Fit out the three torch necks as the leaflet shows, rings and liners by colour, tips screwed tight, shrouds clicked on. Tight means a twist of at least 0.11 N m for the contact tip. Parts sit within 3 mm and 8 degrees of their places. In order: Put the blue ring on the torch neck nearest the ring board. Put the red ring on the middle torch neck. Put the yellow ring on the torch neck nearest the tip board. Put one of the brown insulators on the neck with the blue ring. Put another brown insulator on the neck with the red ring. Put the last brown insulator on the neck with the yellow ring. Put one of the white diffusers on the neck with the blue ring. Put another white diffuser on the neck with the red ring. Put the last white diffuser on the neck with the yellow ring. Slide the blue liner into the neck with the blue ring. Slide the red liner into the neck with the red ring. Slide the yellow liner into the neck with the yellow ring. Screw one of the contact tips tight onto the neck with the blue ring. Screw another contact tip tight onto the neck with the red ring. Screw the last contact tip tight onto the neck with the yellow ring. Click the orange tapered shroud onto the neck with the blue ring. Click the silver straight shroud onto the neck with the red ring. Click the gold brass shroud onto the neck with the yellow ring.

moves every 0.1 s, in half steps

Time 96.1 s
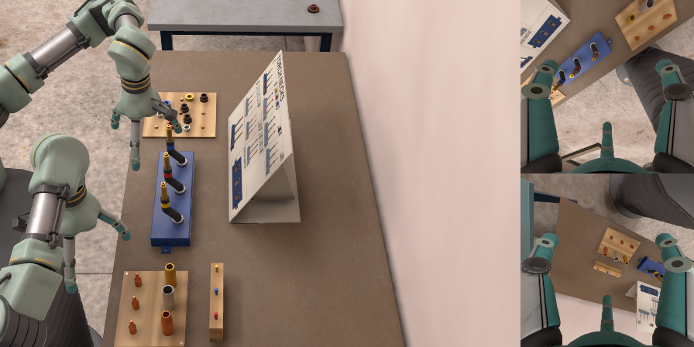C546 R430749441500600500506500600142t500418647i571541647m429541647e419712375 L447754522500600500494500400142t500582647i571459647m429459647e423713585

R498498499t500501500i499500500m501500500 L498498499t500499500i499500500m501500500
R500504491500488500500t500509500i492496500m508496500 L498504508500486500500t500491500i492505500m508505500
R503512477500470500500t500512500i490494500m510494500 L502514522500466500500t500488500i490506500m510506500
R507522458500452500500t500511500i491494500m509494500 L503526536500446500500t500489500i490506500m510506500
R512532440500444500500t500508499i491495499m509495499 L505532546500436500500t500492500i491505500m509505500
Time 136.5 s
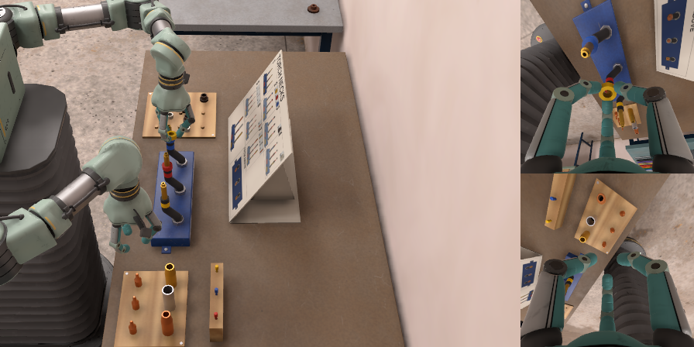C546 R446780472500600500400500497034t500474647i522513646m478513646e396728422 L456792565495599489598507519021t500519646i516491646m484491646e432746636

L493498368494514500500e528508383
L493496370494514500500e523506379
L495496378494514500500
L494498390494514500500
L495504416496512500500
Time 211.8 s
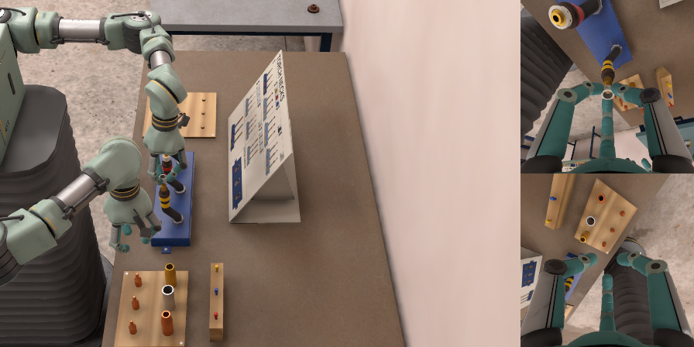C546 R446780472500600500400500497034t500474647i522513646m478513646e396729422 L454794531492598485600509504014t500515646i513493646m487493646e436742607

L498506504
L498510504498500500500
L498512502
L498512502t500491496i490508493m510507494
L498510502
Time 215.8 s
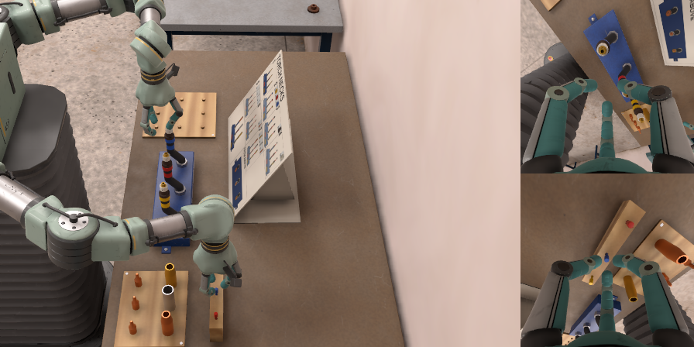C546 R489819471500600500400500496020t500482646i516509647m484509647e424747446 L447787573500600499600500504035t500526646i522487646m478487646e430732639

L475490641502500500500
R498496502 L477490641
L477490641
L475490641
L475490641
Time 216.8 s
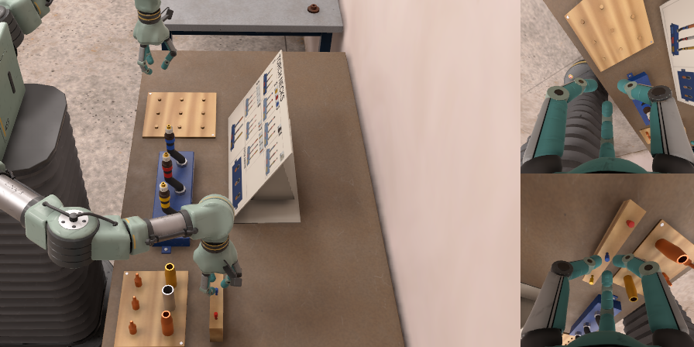C546 R489819471500600500400500496020t500482646i516509647m484509647e424747446 L438784631500600499600500504035t500526646i522487646m478487646e394731683

L485494577
L490496544
L495496520
hold
hold
hold
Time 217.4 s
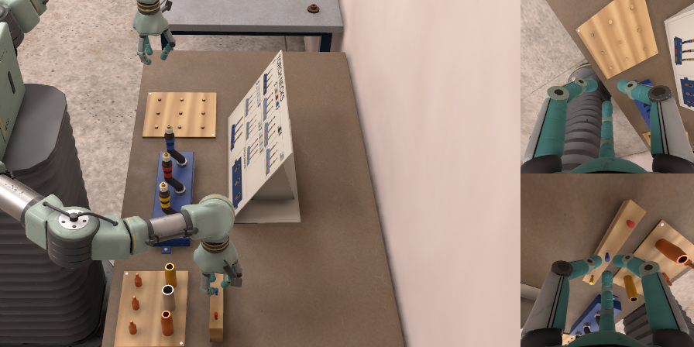C546 R489819472500600500400500496020t500482646i516509647m484509647e424747446 L437784639500600500600500504035t500526646i522487646m478487646e386732688

hold
hold
L498498498
L498498496
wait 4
R498508500
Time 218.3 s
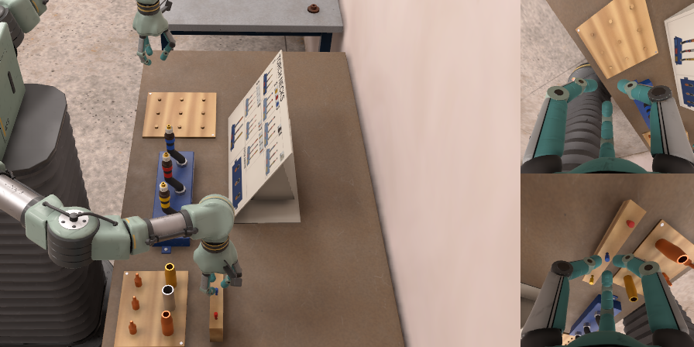C546 R489819471500600500400500496020t500482646i516509647m484509647e424747446 L437784638500600500600500504035t500526646i522487646m478487646e387732688

R498520500
R498528500
R498530500
R498520500
hold
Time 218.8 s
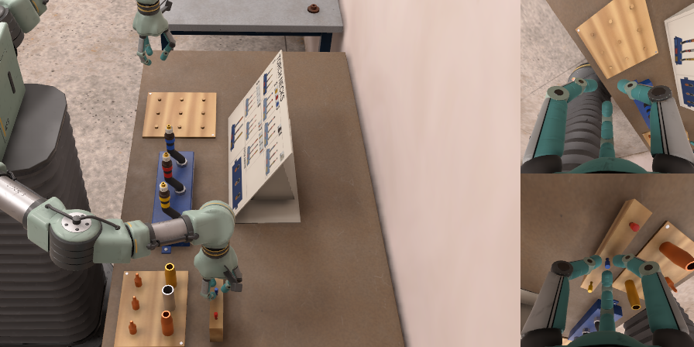C546 R489824471500600500400500496020t500482646i516509647m484509647e424750447 L437784638500600500600500504035t500526646i522487646m478487646e387732688

L498496500
hold
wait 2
Rt500505500i495497500m505497500
R496498498
Rt500505500i494497499m505497499
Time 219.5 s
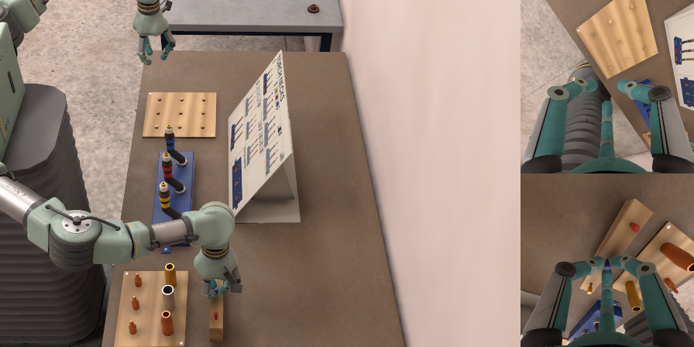C546 R489824471500600500400500496013t500485647i513507647m487507647e424750447 L437784639500600500600500504035t500526646i522487646m478487646e387732688

Rt500505500i494497499m506497499
Rt500505500i495497500
Rt500505500i496497500m504498500
Rt500504497i494496496m506497496
Rt500509494i487493490m513493491
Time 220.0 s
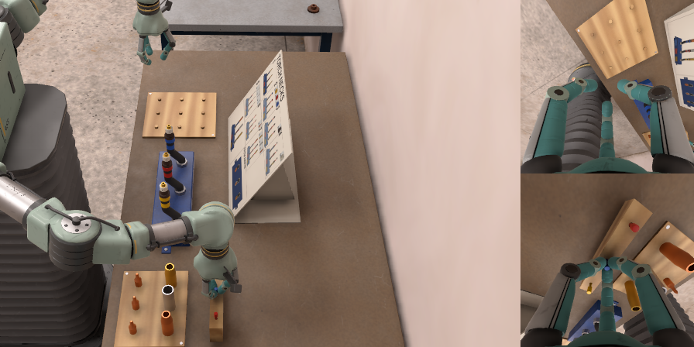C546 R489824471500600500400500496004t500489647i508505647m491505647e424750447 L437784639500600500600500504035t500526646i522487646m478487646e387732688

Rt500504497i494496496m506496496
Rt500500501i501501501m499501501
Rt500498501i502502501m498502501
Rt500497501i503502501m497502501
Rt500496500i504502500m496502500
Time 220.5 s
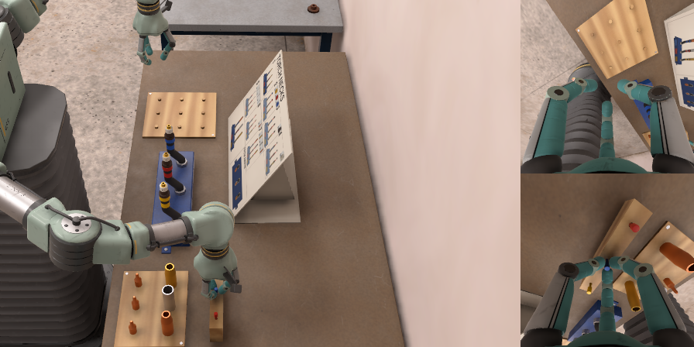C546 R489824471500600500400500496009t500487647i511506647m489507647e424750447 L437784639500600500600500504035t500526646i522487646m478487646e387732688

R498498500t500493500i507504500m493504500
Rm495502500
Rt500497500i503502500m497501500
Rt500500499
Ri500500499
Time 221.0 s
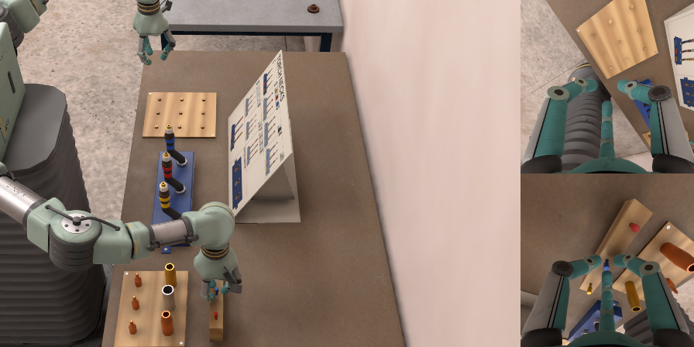C546 R489824471500600500400500496021t500482647i516509647m484509647e424750447 L437784639500600500600500504035t500526646i522487646m478487646e387732688

R498490500
R498480500
R498470500
R496466500
R496470500
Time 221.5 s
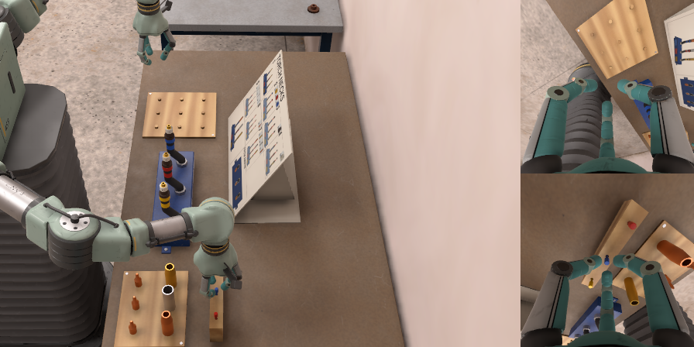C546 R489820471500600500400500496020t500482646i516509646m484509647e424748447 L437784639500600500600500504035t500526646i522487646m478487646e387732688

hold
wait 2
R498496500
hold
R498498500
R498508500
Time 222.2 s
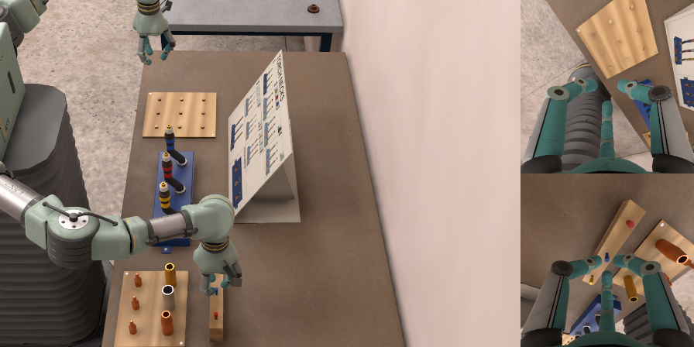C546 R489819471500600500400500496020t500482646i516509646m484509647e424747446 L437784639500600500600500504035t500526646i522487646m478487646e387732688

R498518500
R498528502
R498528502
R498520500
hold
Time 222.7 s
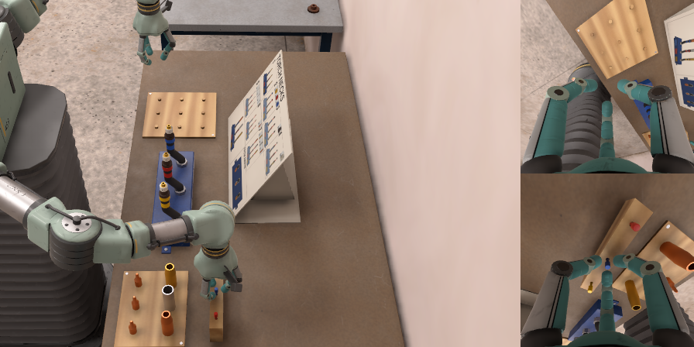C546 R489824472500600500400500496020t500482646i516509646m484509647e424750447 L437784639500600500600500504035t500526646i522487646m478487646e387732688

R496502500
hold
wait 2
Rt500504500i496498500m505497499
hold
Rt500504500i496498500m505498499
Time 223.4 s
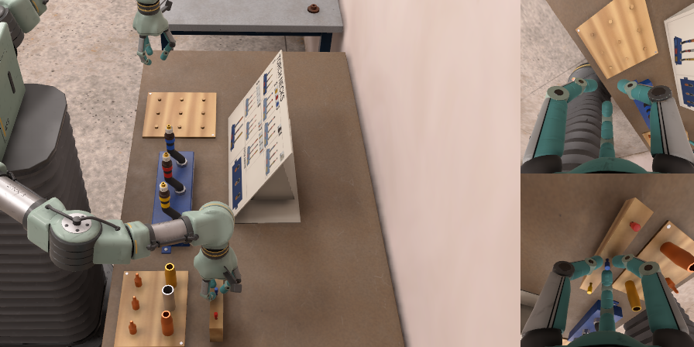C546 R489824472500600500400500496017t500484646i515509646m486508647e424750447 L437784639500600500600500504035t500526646i522487646m478487646e387732688

Rt500504500i496497500m504498500
Rt500504500i496497500m504498500
Rt500504500i496497500
Rt500504500i496497500m504498500
Rt500502499i496498498m504498498
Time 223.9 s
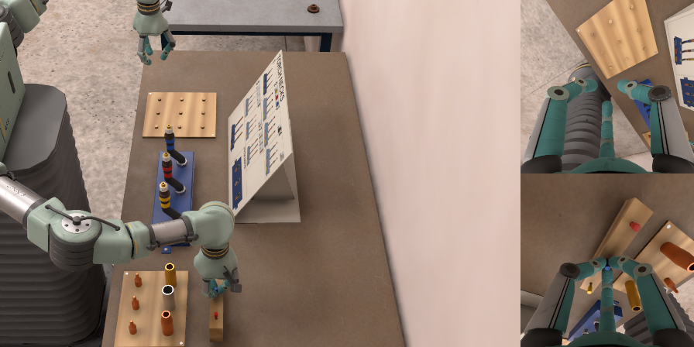C546 R489824472500600500400500496005t500489647i510506648m491505647e424750447 L437784639500600500600500504035t500526646i522487646m478487646e387732688

Rt500507496i490494494m510494494
Rt500512492i484491488m516491488
Rt500513492i483490488m517491488
hold
Rm516492490
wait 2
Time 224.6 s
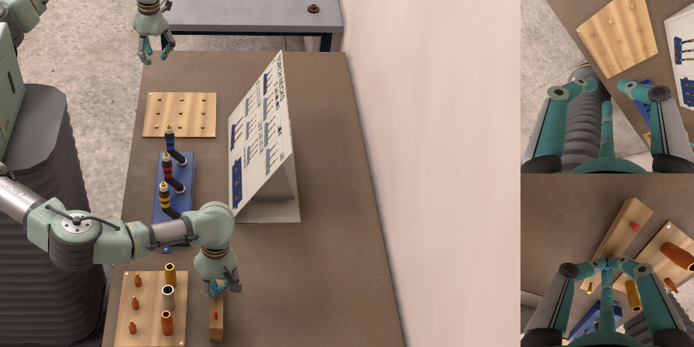C546 R489824472500600500400500496002t500490646i509505646m492504646e424750447 L437784639500600500600500504035t500526646i522487646m478487646e387732688

R498480500
R498460500
R498430500
R496410500
R494406506
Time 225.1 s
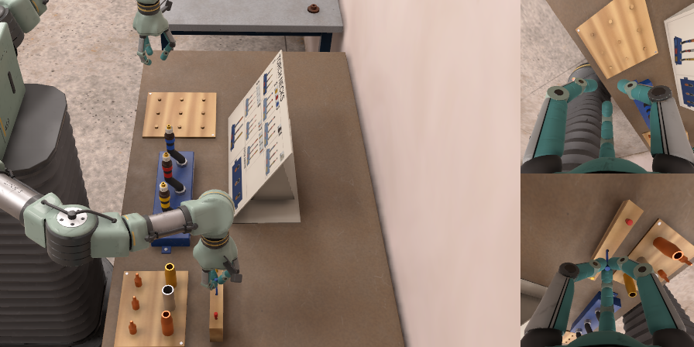C546 R489813472500600500400500496002t500491645i509505646m492504646e424745446 L437784639500600500600500504035t500526646i522487646m478487646e387732688

R491412516
R484426539498500500500
R478434563
R469438585
R464434599
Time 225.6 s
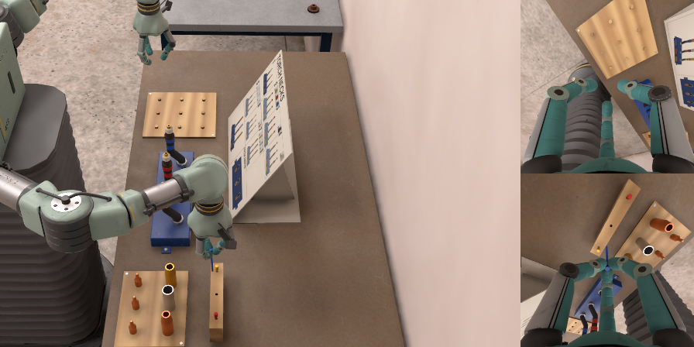C546 R485799483500600499400500496002t500491645i509505646m492504646e424736447 L437784639500600500600500504035t500526646i522487646m478487646e387732688

R462432607
R462430609
R460432609
R460432609
R460434611
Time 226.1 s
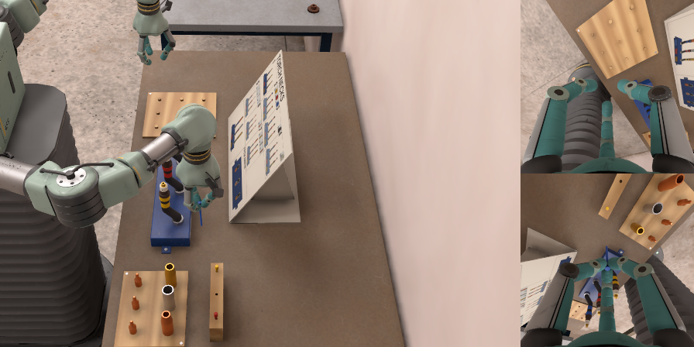C546 R479786504501600499400501496002t500491645i509505646m492504646e427728455 L437784639500600500600500504035t500526646i522487646m478487646e387732688

R460438613
R458448614
R457460618
R457474620
R455486622
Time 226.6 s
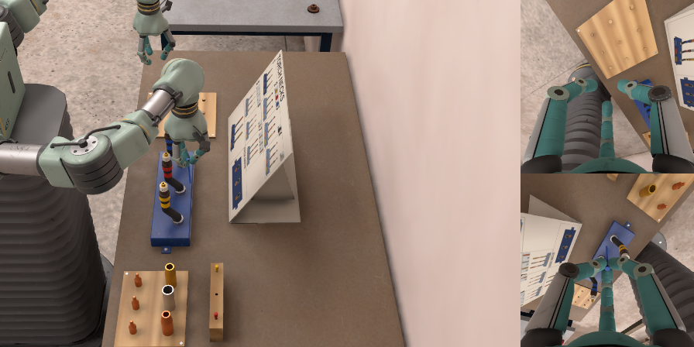C546 R470776528500600499400500496002t500491645i509505646m492504646e432722469 L437784639500600500600500504035t500526646i522487646m478487646e387732688

R455494624
R453498624
R455498624
R455498624
R455500624
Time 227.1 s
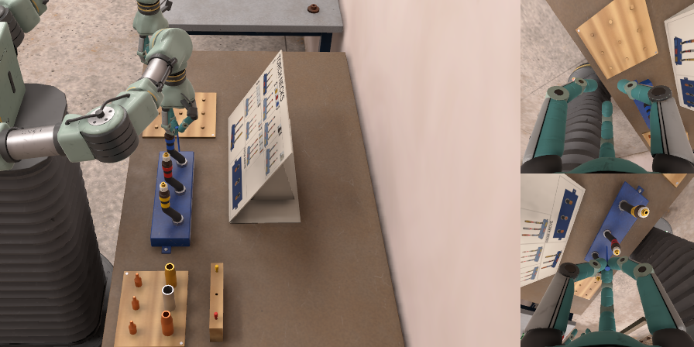C546 R461776558500600499400500496002t500491645i509505646m492504646e437721490 L437784639500600500600500504035t500526646i522487646m478487646e387732687

R455498622
R458498616
R460498605
R469502581
R478506555
